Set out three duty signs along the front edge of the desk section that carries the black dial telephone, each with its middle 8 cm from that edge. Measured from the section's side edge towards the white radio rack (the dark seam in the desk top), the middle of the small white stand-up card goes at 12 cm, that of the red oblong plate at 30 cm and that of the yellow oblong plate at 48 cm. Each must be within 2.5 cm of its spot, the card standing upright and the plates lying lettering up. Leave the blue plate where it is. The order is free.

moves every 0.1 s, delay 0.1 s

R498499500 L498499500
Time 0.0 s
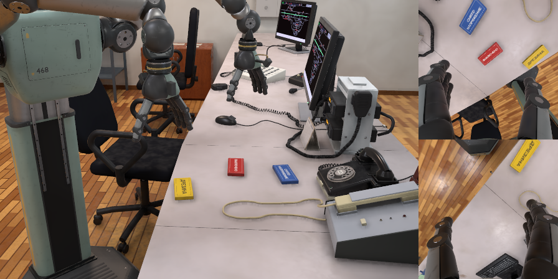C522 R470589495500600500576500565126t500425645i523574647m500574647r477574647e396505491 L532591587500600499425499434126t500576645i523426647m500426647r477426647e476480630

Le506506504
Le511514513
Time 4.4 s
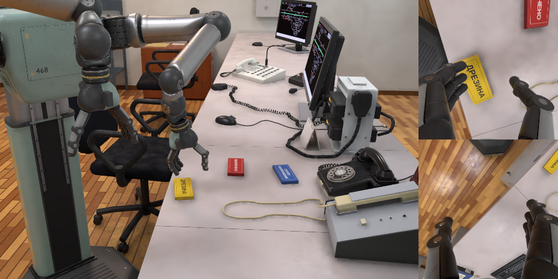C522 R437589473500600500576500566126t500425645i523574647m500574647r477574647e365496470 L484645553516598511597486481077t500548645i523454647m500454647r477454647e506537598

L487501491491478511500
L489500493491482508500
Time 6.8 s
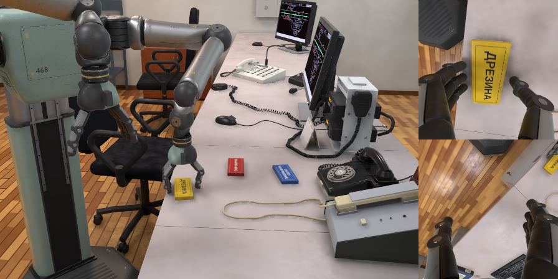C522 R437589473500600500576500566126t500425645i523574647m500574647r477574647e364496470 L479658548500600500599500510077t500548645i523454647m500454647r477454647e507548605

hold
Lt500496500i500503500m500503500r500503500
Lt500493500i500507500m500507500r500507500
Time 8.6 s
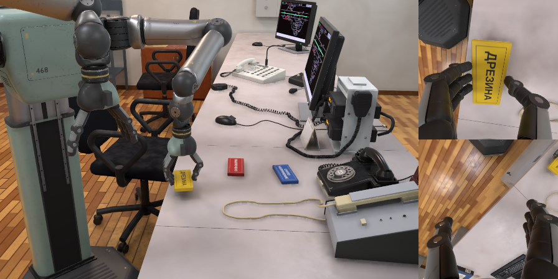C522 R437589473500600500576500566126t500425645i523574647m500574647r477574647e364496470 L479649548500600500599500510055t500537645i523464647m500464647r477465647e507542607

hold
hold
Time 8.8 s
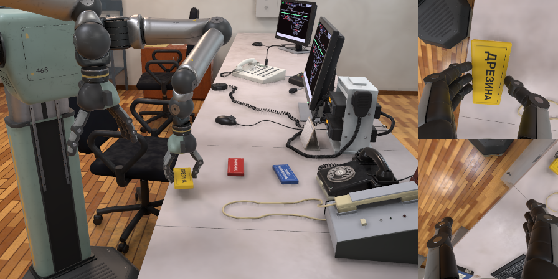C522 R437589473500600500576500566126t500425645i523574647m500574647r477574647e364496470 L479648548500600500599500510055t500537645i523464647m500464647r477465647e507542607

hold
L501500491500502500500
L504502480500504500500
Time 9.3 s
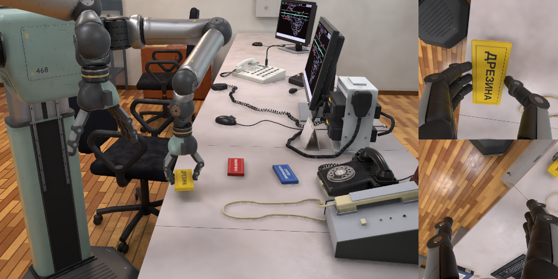C522 R437589474500600500576500566126t500425645i523574647m500574647r477574647e364496470 L481649542500600500600500506055t500537645i523464647m500464647r477465647e506543599

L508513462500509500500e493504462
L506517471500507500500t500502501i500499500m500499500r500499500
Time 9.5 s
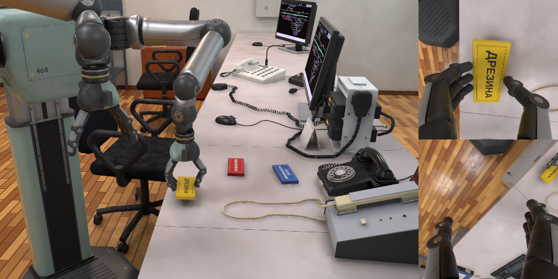C522 R437589473500600500576500566126t500425645i523574647m500574647r477574647e364496470 L482651532500600500600500498042t500529643i523470646m500470646r477470646e504543591

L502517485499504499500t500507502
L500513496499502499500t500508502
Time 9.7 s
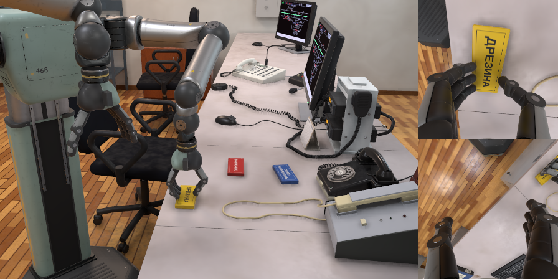C522 R437589473500600500576500566126t500425645i523574647m500574647r477574647e364496470 L484655527499600501600501493040t500528644i523470646m500470646r477471645e503545587

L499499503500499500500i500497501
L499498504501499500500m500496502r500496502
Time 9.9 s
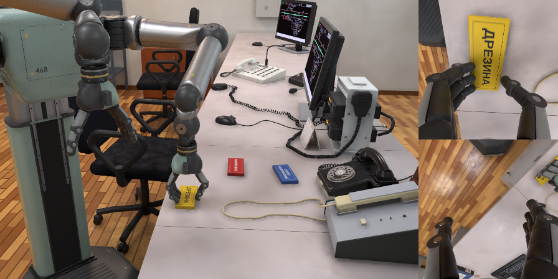C522 R437588474500600500576500566126t500425645i523574647m500574647r477574647e364496470 L484655526499600500600501493046t500533645i523469645m500470645r477470645e503545587

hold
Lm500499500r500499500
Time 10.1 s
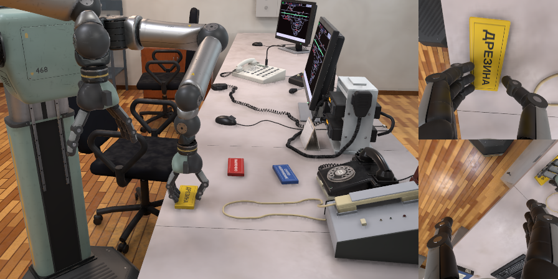C522 R437589473500600500576500566126t500425645i523574647m500574647r477574647e364496470 L484655527499600500600501493049t500534645i523467646m500467646r477468646e503545587

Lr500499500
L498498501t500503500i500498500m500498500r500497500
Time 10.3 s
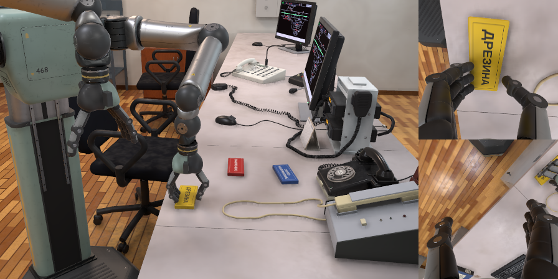C522 R437589473500600500576500566126t500425645i523574647m500574647r477574647e364496470 L484655527499600501600501493050t500534645i523467647m500467647r477467646e503545587

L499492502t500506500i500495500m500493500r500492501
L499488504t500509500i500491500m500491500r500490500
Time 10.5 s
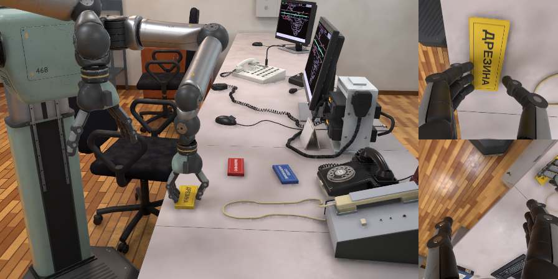C522 R437589473500600500576500566126t500425645i523574647m500574647r477574647e364496470 L483655527499600501600501493052t500535645i523466647m500466646r477466646e504545588

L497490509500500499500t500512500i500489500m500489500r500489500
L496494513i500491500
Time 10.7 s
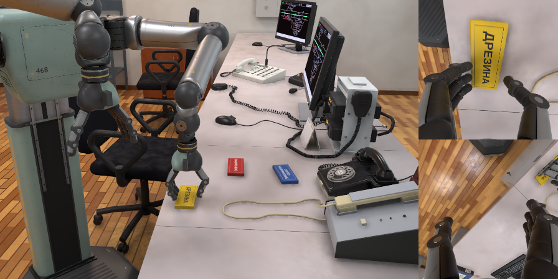C522 R437589473500600500576500566126t500425645i523574647m500574647r477574647e364496470 L484653528499600501600501493059t500538645i523463647m500462647r477461647e504544588

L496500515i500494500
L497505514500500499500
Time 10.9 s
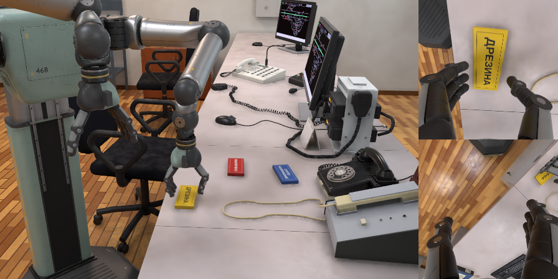C522 R437589473500600500576500566126t500425645i523574647m500574647r477574647e364496470 L483651530500600500600500493071t500545645i523456647m500456647r477456647e504543591

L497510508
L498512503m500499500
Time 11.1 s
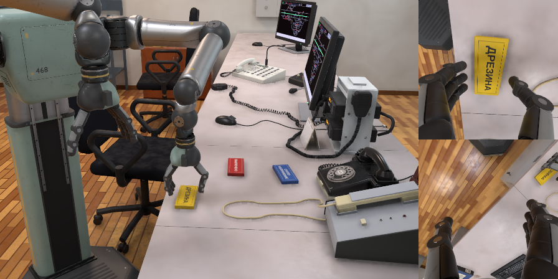C522 R437589473500600500576500566126t500425645i523574647m500574647r477574647e364496470 L482653534501600500600499493075t500547645i523454647m500454647r477454647e505545593

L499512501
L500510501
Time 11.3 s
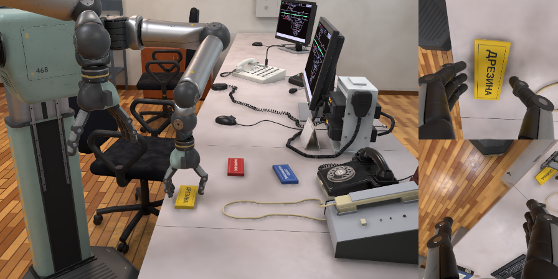C522 R437589473500600500576500566126t500425645i523574647m500574647r477574647e364496470 L482656534501600500600499493076t500547645i523454647m500454647r477454647e505546593

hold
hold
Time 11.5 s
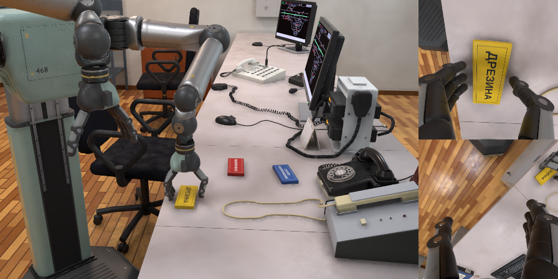C522 R437589473500600500576500566126t500425645i523574647m500574647r477574647e364496470 L482658534501600501600499493076t500547645i523454647m500454647r477454647e505547592

hold
Lt500498500i500502500m500502500r500503500
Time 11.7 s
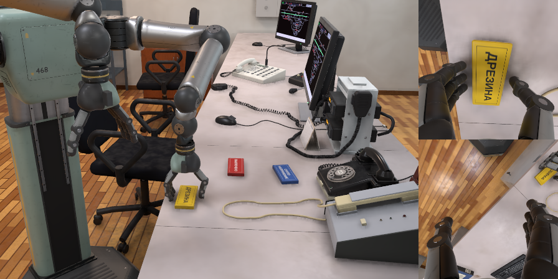C522 R437589473500600500576500566126t500425645i523574647m500574647r477574647e364496470 L482658534501600500600499493076t500547645i523454647m500454647r477454647e505547593

Lt500494500i500506500m500506500r500506500
Lt500491500i500509500m500509500r500509500
Lt500489500i500511500m500511500r500511500
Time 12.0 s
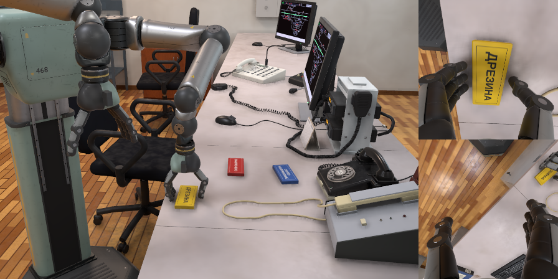C522 R437589473500600500576500566126t500425645i523574647m500574647r477574647e364496470 L482658534501600500600499493071t500545645i523457647m500457647r477457647e505547593

Lt500497500i500501500m500501500r500502500
Li500501500m500501500r500501500
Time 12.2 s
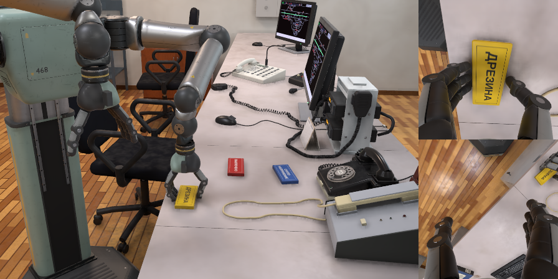C522 R437589473500600500576500566126t500425645i523574647m500574647r477574647e364496470 L482658534501600500600499493060t500539645i523462647m500462647r477463647e505547593

Lt500501500i500502500m500502500
Lt500498500i500502500m500501500r500501500
Lt500492499i500504499m500504499r500504499
Lt500498500i500502500m500502500r500502500
Li500501500m500501500r500501500
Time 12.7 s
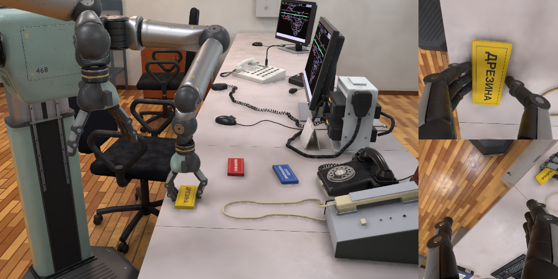C522 R437589473500600500576500566126t500425645i523574647m500574647r477574647e364496470 L482658534501600500600499493058t500539645i523464647m500464646r477463646e505547593

Lt500495499i500503500m500503500r500503500
Lt500489498i500506499m500506499r500506499
Lt500486497i500507499m500507499r500507499
L499498500i500507499
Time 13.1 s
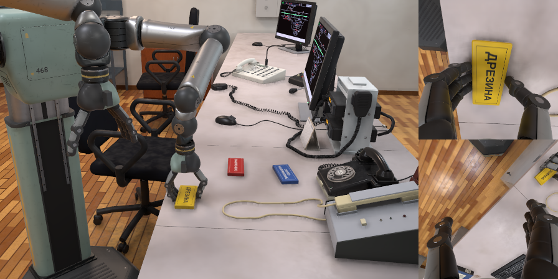C522 R437589473500600500576500566126t500425645i523574647m500574647r477574647e364496470 L482658534501600500600499493056t500538645i523464647m500464646r477464646e505547593

L498492500t500486498i500508499m500508499r500507499
Re502501500 L498486500e500490501
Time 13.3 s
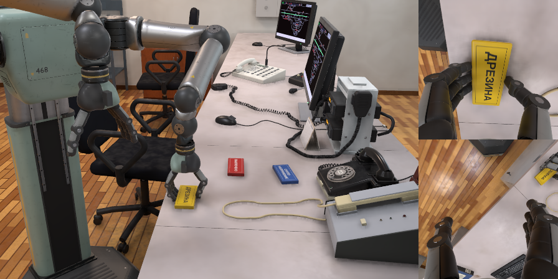C522 R437589473500600500576500566126t500425645i523574647m500574647r477574647e364496470 L482658534501600500600499493056t500537644i523464647m500464646r477464646e505547593

L499481500
L499480500
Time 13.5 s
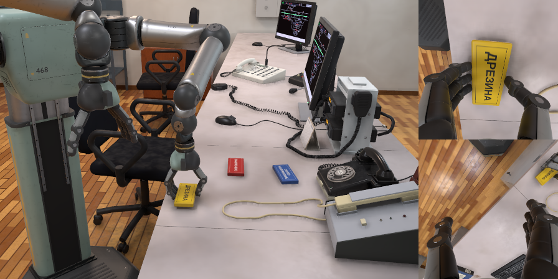C522 R437589473500600500576500566126t500425645i523574647m500574647r477574647e364496470 L482654534501600500600499493055t500537645i523465647m500464646r477464646e505544593

L499483500
L499488501
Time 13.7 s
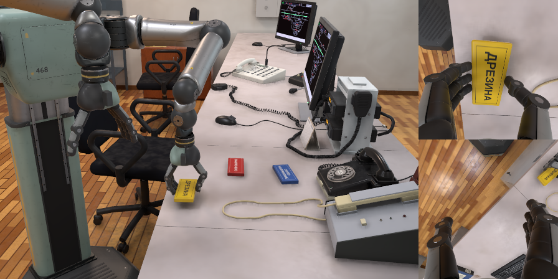C522 R437589473500600500576500566126t500425645i523574647m500574647r477574647e364496470 L482650534501600500600499493055t500537645i523465647m500464646r477464646e505542594

hold
hold
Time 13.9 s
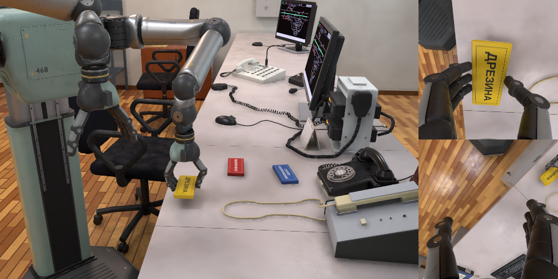C522 R437589473500600500576500566126t500425645i523574647m500574647r477574647e364496470 L482648534501600500600499493055t500537645i523465647m500464646r477464646e505541595

hold
L501503492
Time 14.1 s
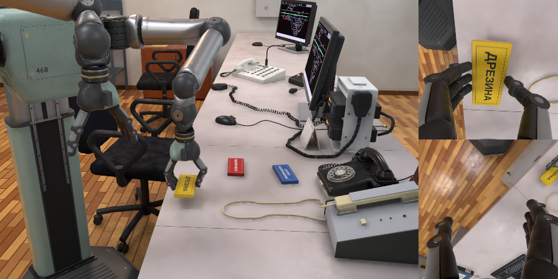C522 R437589473500600500576500566126t500425645i523574647m500574647r477574647e364496470 L482648534501600500600499493055t500537645i523465647m500464646r477464646e505541594

L502508485
L503515483499500500500
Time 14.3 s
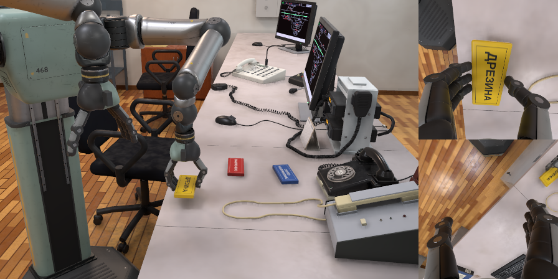C522 R437589474500600500576500566126t500425645i523574647m500574647r477574647e364496470 L483649532501600500600499493055t500537645i523465647m500464646r477464646e504542591

L503521485
L502520491
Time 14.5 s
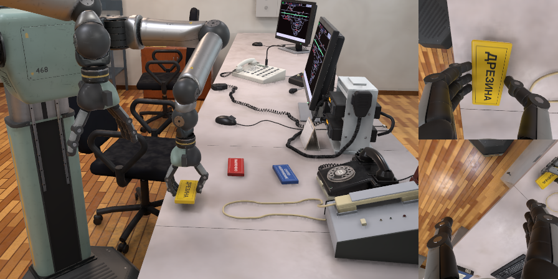C522 R437589473500600500576500566126t500425645i523574647m500574647r477574647e364496470 L483653528500600500600500493055t500537645i523465647m500464646r477464646e504545588

L499514497500500500500
L499506500
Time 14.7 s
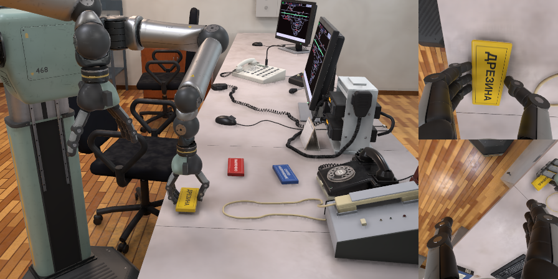C522 R437589473500600500576500566126t500425645i523574647m500574647r477574647e364496470 L484658527500600500600500493055t500537645i523465647m500464646r477464646e503547587

hold
hold
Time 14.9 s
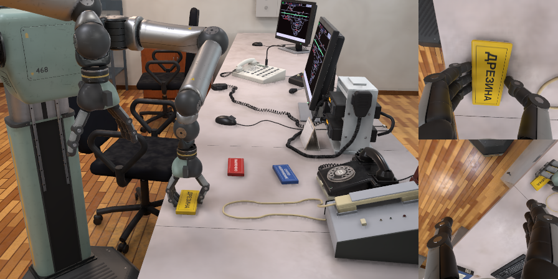C522 R437589473500600500576500566126t500425645i523574647m500574647r477574647e364496470 L484658526500600500600500493055t500537645i523465646m500465646r477464646e503548586

hold
Lt500490499i500506500m500506500r500506500
Lt500497500i500502500m500502500r500502500
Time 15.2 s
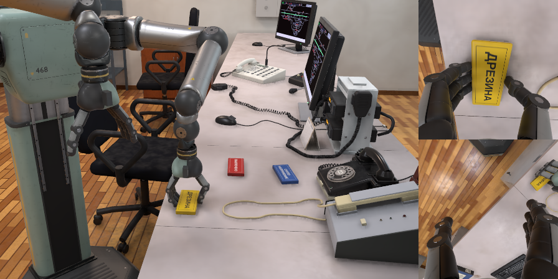C522 R437589473500600500576500566126t500425645i523574647m500574647r477574647e364496470 L484658526500600500600500493057t500538645i523464647m500464646r477464646e503548586

Lt500501500i500499500m500499500r500499500
hold
Lt500501500i500499500m500499500r500499500
L499499501t500501500i500499500m500499500r500499500
L499490501t500503500i500497500m500497500r500496500
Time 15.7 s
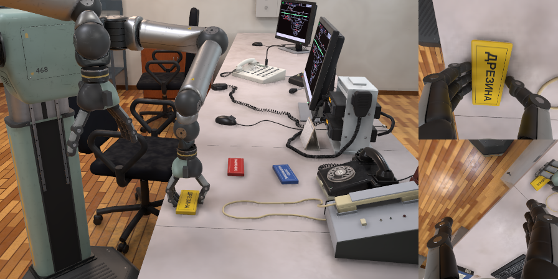C522 R437589473500600500576500566126t500425645i523574647m500574647r477574647e364496470 L484658526500600500600500493058t500539645i523463647m500463646r477463646e503548587

L500480501t500507500i500493500m500493500r500493500e501487502
L503471507t500509500i500491500m500491500r500491500e504481511
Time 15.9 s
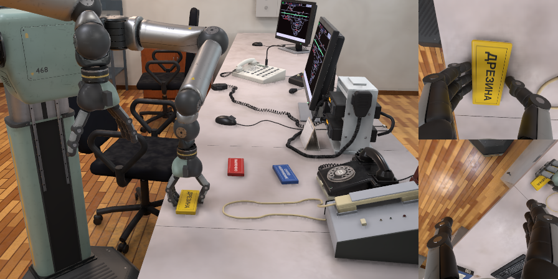C522 R437589473500600500576500566126t500425645i523574647m500574647r477574647e364496470 L484656526500600500600500493061t500540645i523462647m500462646r477461646e503545587

L508468517t500507500e505481521
L517478529e507488534
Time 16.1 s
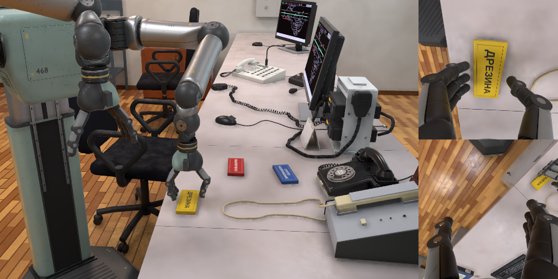C522 R437589473500600500576500566126t500425645i523574647m500574647r477574647e364496470 L485649529500600500600500493072t500545645i523456647m500456646r477456646e505541592

L524491540e507495543
L527498545e505498546
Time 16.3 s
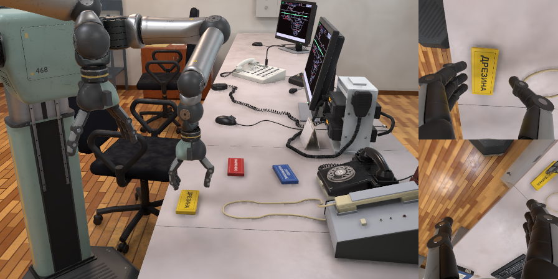C522 R437589473500600500576500566126t500425645i523574647m500574647r477574647e364497470 L490646536501600500600499493076t500548645i523454647m500454646r477454646e506539602

L527499545e502498545
L526499544e499501543
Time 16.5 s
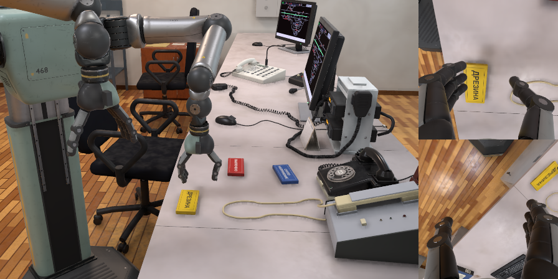C522 R437589473500600500576500566126t500425645i523574647m500574647r477574647e364496470 L496646546500600500600500493077t500548645i523454647m500454646r477454646e507539613

L526499543e497501543
L526498543500500500500
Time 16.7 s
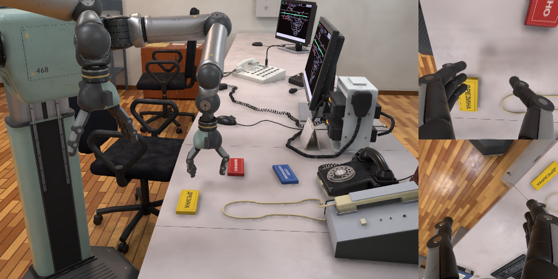C522 R437589474500600500576500566126t500425645i523574647m500574647r477574647e364496470 L502646555500600500600500493077t500548645i523454647m500454646r477454646e506539623

L526499544
L527499545
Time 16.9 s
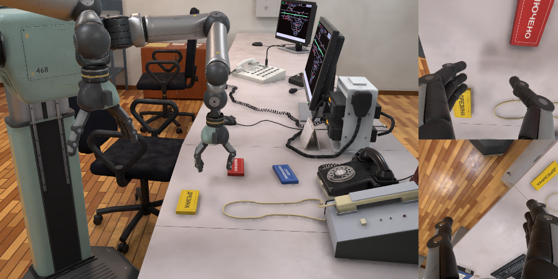C522 R437589473500600500576500566126t500425645i523574647m500574647r477574647e364496470 L509645565500600500600500493077t500548645i523454647m500454646r477454646e505540633

L526499544
L524499541
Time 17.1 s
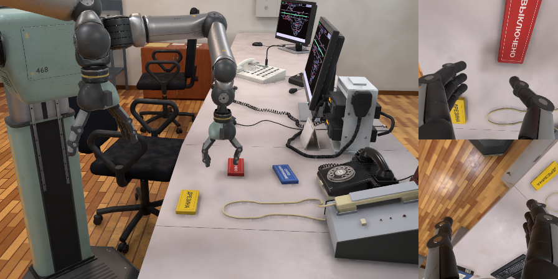C522 R437589474500600500576500566126t500425645i523574647m500574647r477574647e364496470 L515645574500600499600500493077t500548645i523454647m500454646r477454646e502541642

L522498537
L517498528
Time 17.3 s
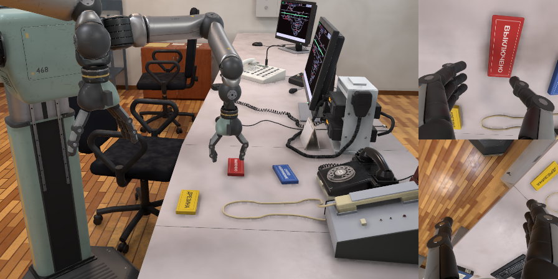C522 R437589474500600500576500566126t500425645i523574647m500574647r477574647e364496470 L521645583500600500600500493077t500548645i523454647m500454646r477454646e499543648

L510499518
L504499508
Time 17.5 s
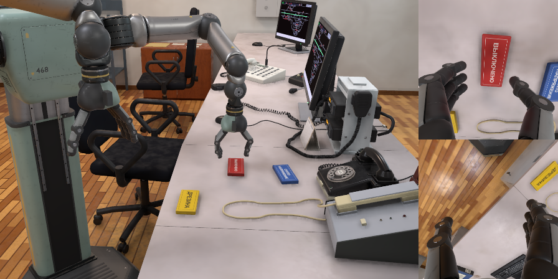C522 R437589474500600500576500566126t500425645i523574647m500574647r477574647e364496470 L524645589500600500600500493077t500548645i523454647m500454646r477454646e498543651

L501498502500500500500
hold
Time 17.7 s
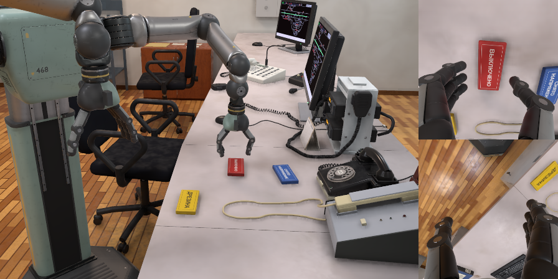C522 R437589473500600500576500566126t500425645i523574647m500574647r477574647e364496470 L525645590500600500600500493077t500548645i523454647m500454646r477454646e498543652

L499499500
L498501500
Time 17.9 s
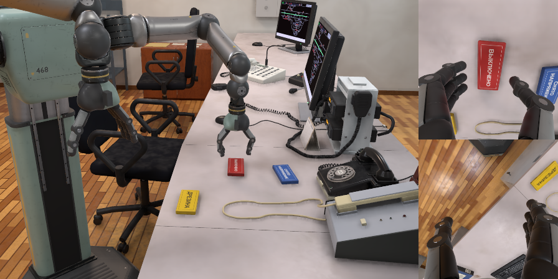C522 R437589473500600500576500566126t500425645i523574647m500574647r477574647e364496470 L525645590500600500600500493077t500548645i523454647m500454646r477454646e498543652

L499507500
L500514499
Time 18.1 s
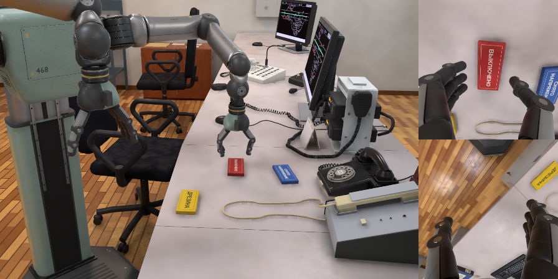C522 R437589473500600500576500566126t500425645i523574647m500574647r477574647e364496470 L525646590500600500600500493077t500548645i523454647m500454646r477454646e498543651

L500520499
L501522498
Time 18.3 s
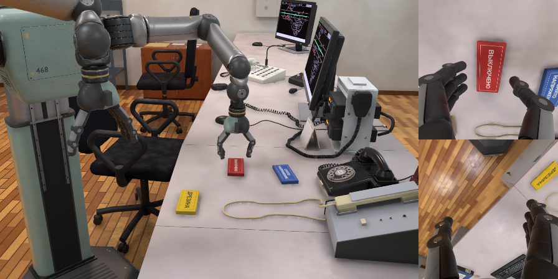C522 R437589474500600500576500566126t500425645i523574647m500574647r477574647e364496470 L526650590500600500600500493077t500548645i523454647m500454646r477454646e499544649

L501519498
L500514498
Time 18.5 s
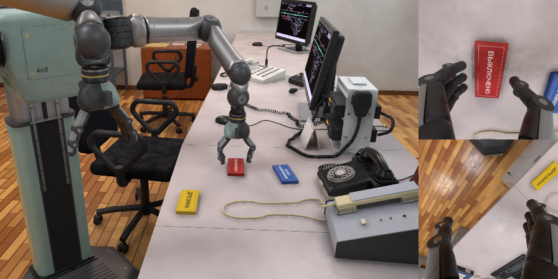C522 R437589473500600500576500566126t500425645i523574647m500574647r477574647e364496470 L526655589500600500600500493077t500548645i523454647m500454646r477454646e500545647

L499507500
hold
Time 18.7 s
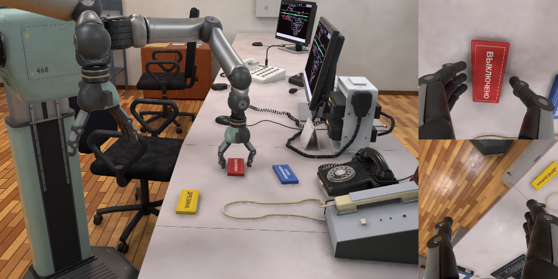C522 R437589473500600500576500566126t500425645i523574647m500574647r477574647e364496470 L526658589500600500600500493077t500548645i523454647m500454646r477454646e500546646

L499499500
hold
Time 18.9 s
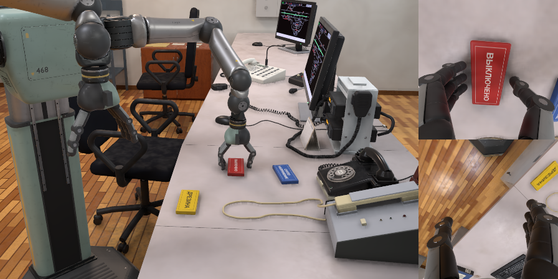C522 R437589474500600500576500566126t500425645i523574647m500574647r477574647e364496470 L526658589500600500600500493077t500548645i523454647m500454646r477454646e500546646

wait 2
Lt500496500i500504500m500504500r500504500
Lt500493500i500507500m500507500r500508500
